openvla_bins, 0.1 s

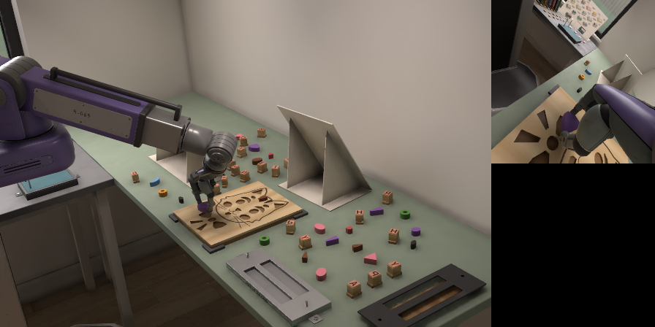R -116 113 1767, 11 89 43, -62 -28 74, 15, tips 15 20 122, 15 69 123, 7 33 72, -8 29 65, -17 31 58. Base. Camera 883, -9 -90 -42

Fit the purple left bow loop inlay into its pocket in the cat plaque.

128 129 129 128 128 128 1 128 128 128 128 127 128 128 128 127 129 128 127 128 128 128 128 128 128
